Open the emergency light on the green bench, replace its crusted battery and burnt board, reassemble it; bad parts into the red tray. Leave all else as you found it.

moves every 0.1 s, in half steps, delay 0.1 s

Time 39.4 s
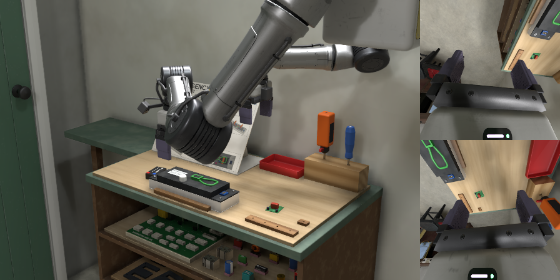C520 R533632654500600500563500577094e614580652 L478630578500600500563500578094e493590498

hold
R496502490 L506502492
R492504474 L513508479
R485510446 L527518456
R477516417 L542528431
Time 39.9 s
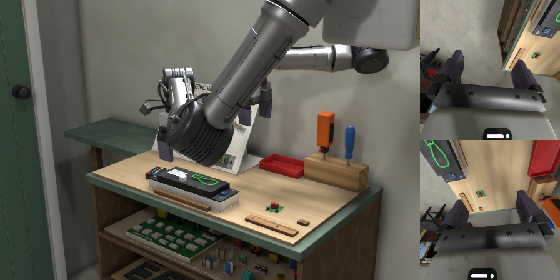C520 R532632650500600500563500577094e614581651 L480631576500600500563500578094e494590496

R471522393 L554536411
R468524382 L561540401
R477524382 L564540399
R494522382 L564540399
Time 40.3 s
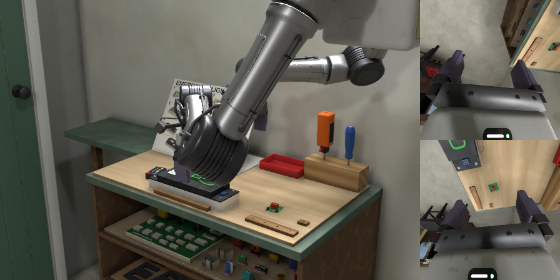C520 R526637625500600500563500577094e606589639 L494639555500600500563500578094e502592473

R515524382 L561538401
R532526382 L560536409
R543526385e523530454 L549530427
R549526386e524528453 L533520450
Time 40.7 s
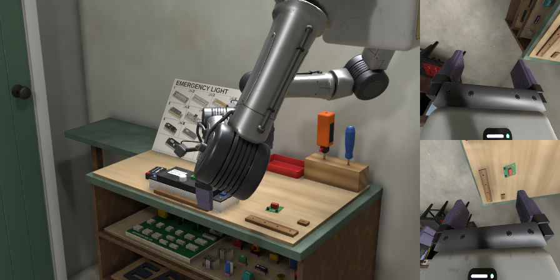C520 R530642603500600500563500577094e607595631 L505646538500600500563500578094e507590459

R547524393 L516510474
R544522395
R535518415
R525512441
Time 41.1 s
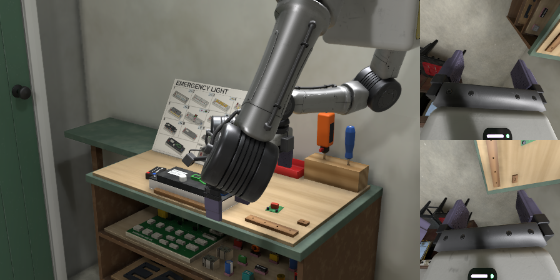C520 R540647581500600500563500577094e612601620 L508648533500600500563500577094e510588452

R512506469
hold
L500500500
hold
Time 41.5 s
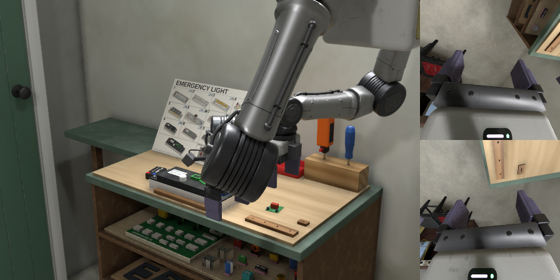C520 R543648575500600500563500577094e614602615 L508648533500600500563500578094e510588452

hold
R500496500 L500494500e494492500
R500482500e498478504 L500482500e494478500
R500464500e498462504 L500464500e497462500
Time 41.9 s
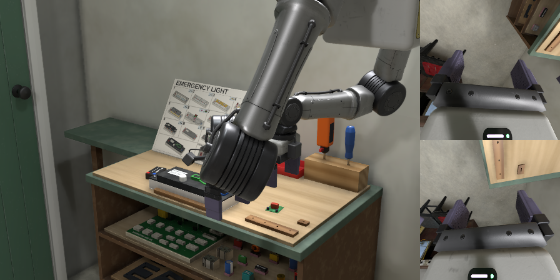C520 R543647575500600500563500577094e614602615 L508647533500600500563500578094e510587452

R499450501e500454503 L500452500e499454499
R500446500e501456501 L500446500e499454499
R500450500e501458501 L497450500e499456499
R501460501e501458501 L500460500e500458500
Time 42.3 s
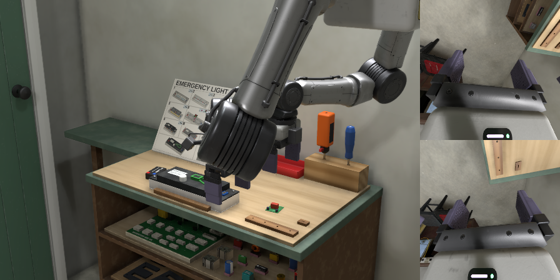C520 R543636575500600500563500577094e613592616 L508636533500600500563500578094e509576452

R501474501e501460499 L500474500e503462503
hold
hold
hold
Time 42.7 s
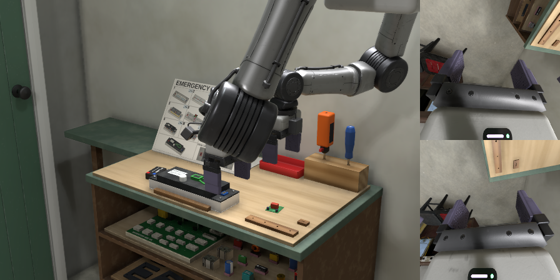C520 R543633576500600500563500577094e613586616 L508633533500600500563500578094e509571452

hold
hold
B500500499
B502500496
B505500490
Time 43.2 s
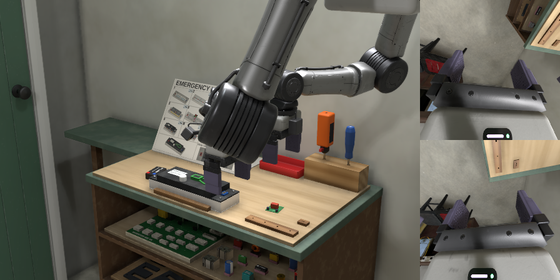C520 R543632576500600500563500577094e614587616 L508632533500600500563500577094e509572453

B509500482
B512500476
R500500500 B516500470
B519501464
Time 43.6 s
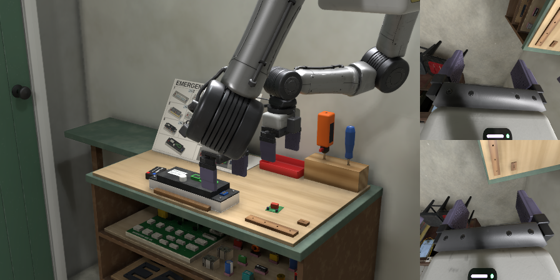C520 R542632581500600500568500574094e615587618 L505632540500600500567500574094e500572461

B523502457
B526503452
B530504447
B534505442
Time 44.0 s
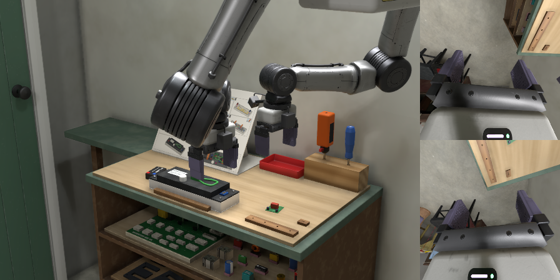C520 R541632591500600500575500566094e617587619 L499632554500600500575500566094e487572475

B538508436
B542511432
B545513429
B547517425
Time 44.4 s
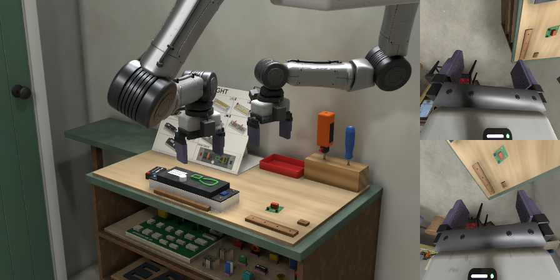C520 R537632610500600500587500549094e618587623 L489632583500600500587500549094e458572513

B549521421
B551525418
B552530416
B553534414
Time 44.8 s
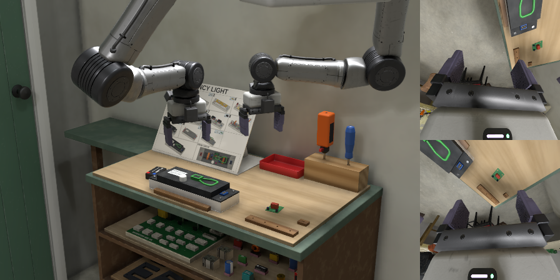C520 R534632631500600500596500528094e614587623 L481632615500600500596500528094e433572554

B552538413
B550542412
B548546411
B545549411
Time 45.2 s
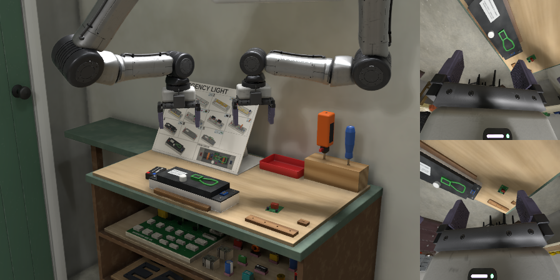C520 R529632650500600500600500502094e604587623 L474632649500600500600500502094e411572602

B541551412
B536552413
B532553414
B528553416
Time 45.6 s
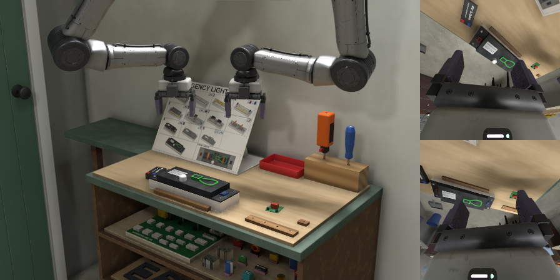C520 R525632664500600500598500480094e594587620 L471632675500600500598500480094e400572637

B523552419
R500500500 B519550423
B515547426
B511544429
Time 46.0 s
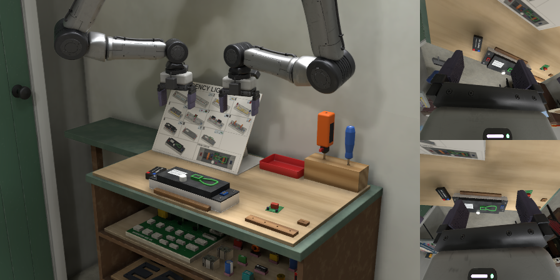C520 R521632674500600500590500457094e577587616 L471632698500600500590500457094e393572677

B508541433
B505538438
B503534443
B501530448
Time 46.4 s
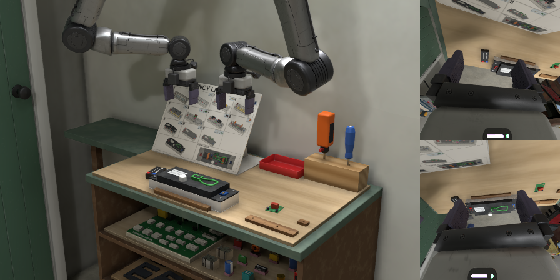C520 R518632680500600500580500440094e561587611 L474632712500600500580500440094e393572707

B500525453
B500522459
B499518465
B498515471
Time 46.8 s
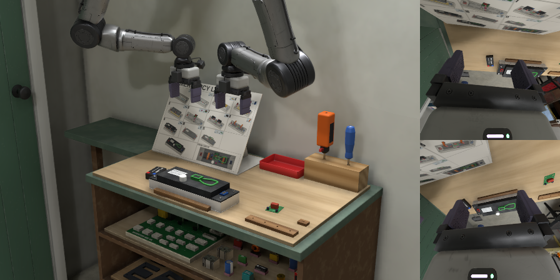C520 R516632681500600500571500430094e550587606 L477632719500600500571500430094e397572726

B499511478
B499508484
B499504490
hold
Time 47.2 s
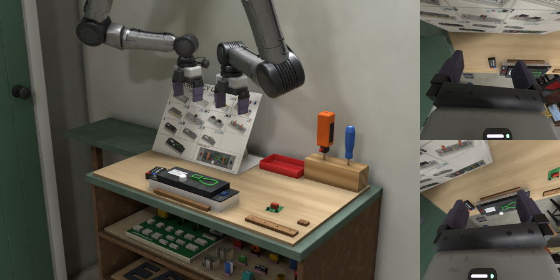C520 R515632681500600500566500425094e544587604 L479632722500600500566500425094e399572734

hold
hold
hold
hold
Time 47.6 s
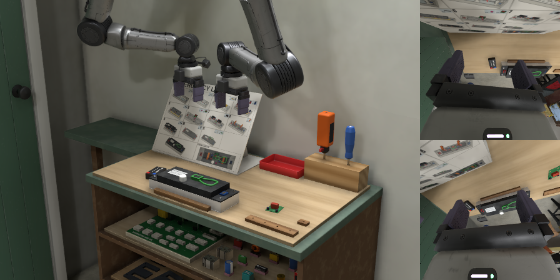C520 R515632680500600500565500424094e543587604 L479632722500600500566500425094e400572734

R495506489504498504460 L498504486500508500500
R487514471508498509460 L495510469500518500500
R476526443514496515460 L491522440500532500500
R467534427522494521500 L486528420500544500500
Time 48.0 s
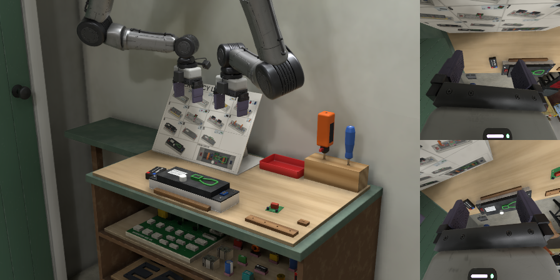C520 R514634678497600503566504425094e543587600 L479633719500600500561500421094e400572734

R460540411526494525500 L483534403500554500500
R458542405529492528460 L482536396500560500500
R456544404529492531460 L482538393500562500500
R456544401529492531460e513456397 L481538392500562500500
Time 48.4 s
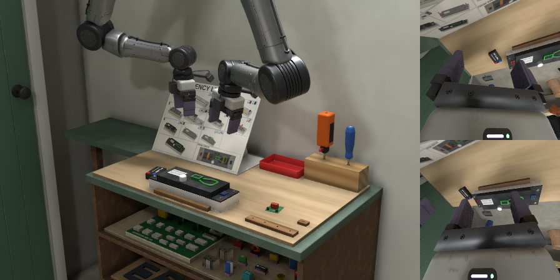C520 R506643658477595521567531432064e544581570 L475641698500600500523500403094e402577727

R455542402529492528460e517454413 L482538393500560500500
R458542405529492528460 L482536393499560501500
R459540410529492528460 L482538393499562501500
R463534417526494525467 L481538395500560500500
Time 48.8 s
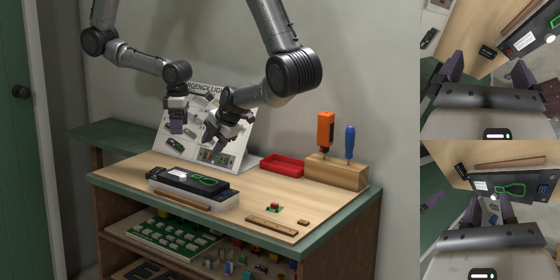C520 R497651640459584535562554443033e546574558 L472648678500600500484500401094e406581721

R474524437518496519500 L482534402500556500500
R483516461512498513500 L483530412500552500500
R493508484 L491522435500540500500e532516473
L494514456499524501500
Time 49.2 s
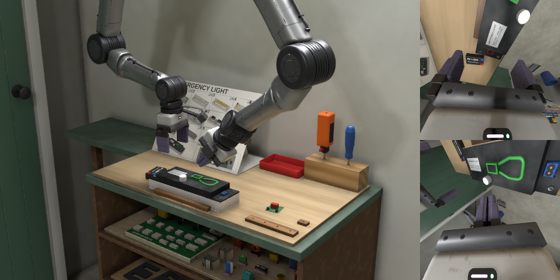C520 R492656626447572545555570454000e553570555 L469655657500600501445501416094e413586712

L496506481499510501500
hold
hold
L500500500
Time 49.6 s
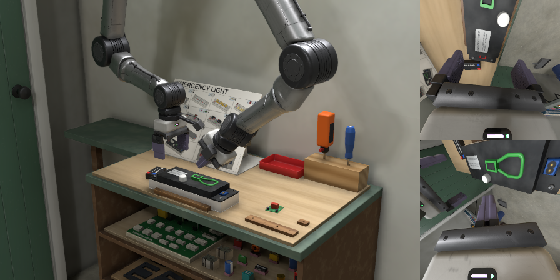C520 R492657626446571545554571454000e553570556 L468657651500600500436500423094e416587710

hold
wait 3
R499506501 L503504497500500500460
R494512505 L504508493500500500460
R490520510500498500500 L509516486500500500460
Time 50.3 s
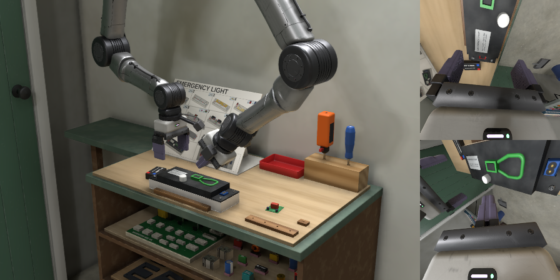C520 R491657626446571545554571454000e553570556 L468658651500600500436500423094e417587710

R484528512 L511522479
R481536515 L515526475500500500460
R478538515 L514526474500498500460
R480538516 L516528474500498500465
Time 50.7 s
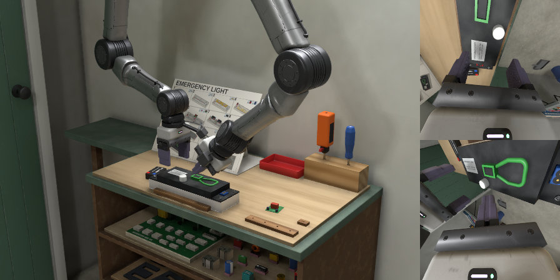C520 R488664629445571545554571455000e551574561 L471663646500600500436500423069e420589705

R482536516500498500500 L516528474
R485534514 L513530479
R488530511 L509530486
R491524505 L507528490
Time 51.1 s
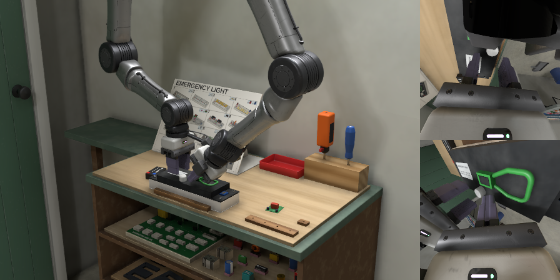C520 R484671632445571545555571455000e549579570 L474669642500600500437500422038e424590699

R496516504 L504526493
R500512500 L504520496
L501512499
hold
